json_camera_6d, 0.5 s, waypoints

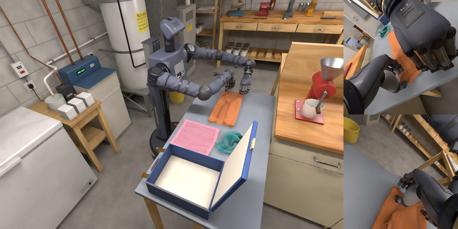R 462 -214 1483, 8 76 65, 45 -61 66, 29, tips 15 25 125, 21 69 126, 4 69 125, -13 69 121, -28 71 109. L 568 -187 1437, 5 81 58, 45 -54 71, 29, tips 15 -25 124, 21 -68 126, 4 -68 125, -13 -69 121, -28 -72 109. Base. Camera 854, -9 -76 -64
{"right": {"position": [0.462, -0.214, 1.483], "rotation": [-0.889, -0.238, 0.391, 0.451, -0.605, 0.656], "gripper": 0.029, "thumb": [0.015, 0.025, 0.125], "index": [0.021, 0.069, 0.126], "middle": [0.004, 0.069, 0.125], "ring": [-0.013, 0.069, 0.121], "little": [-0.028, 0.071, 0.109]}, "left": {"position": [0.568, -0.187, 1.437], "rotation": [-0.890, -0.229, 0.394, 0.453, -0.540, 0.709], "gripper": 0.029, "thumb": [0.015, -0.025, 0.124], "index": [0.021, -0.068, 0.126], "middle": [0.004, -0.068, 0.125], "ring": [-0.013, -0.069, 0.121], "little": [-0.028, -0.072, 0.109]}, "base": [0.000, 0.000, 0.000]}

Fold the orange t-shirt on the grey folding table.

{"right": {"position": [0.463, -0.207, 1.489], "rotation": [-0.889, -0.238, 0.391, 0.451, -0.605, 0.656], "gripper": 0.029, "thumb": [0.015, 0.025, 0.124], "index": [0.021, 0.069, 0.125], "middle": [0.004, 0.069, 0.125], "ring": [-0.013, 0.069, 0.121], "little": [-0.028, 0.071, 0.109]}, "left": {"position": [0.569, -0.180, 1.443], "rotation": [-0.890, -0.229, 0.394, 0.453, -0.540, 0.709], "gripper": 0.029, "thumb": [0.015, -0.025, 0.125], "index": [0.021, -0.069, 0.126], "middle": [0.004, -0.069, 0.125], "ring": [-0.013, -0.069, 0.121], "little": [-0.028, -0.071, 0.109]}, "base": [0.000, 0.000, 0.000]}
